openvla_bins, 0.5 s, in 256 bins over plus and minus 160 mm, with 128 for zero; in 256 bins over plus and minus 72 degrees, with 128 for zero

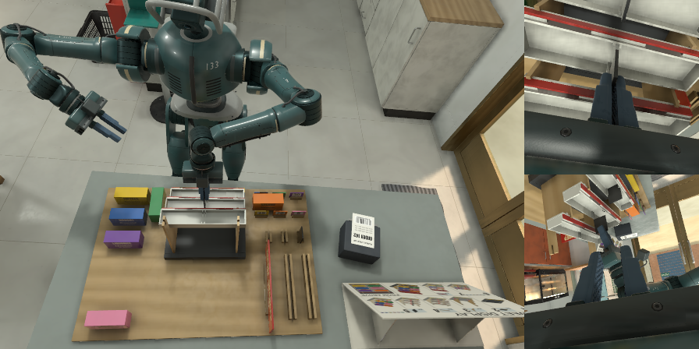R -405 -115 941, 70 55 46, 27 -80 54, 22. L -175 64 1012, -8 74 67, 100 2 9, 3. Base. Camera 1086, 9 -54 -84

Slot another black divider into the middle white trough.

128 128 128 128 128 128 50 128 131 132 128 128 128 0 128 128 128
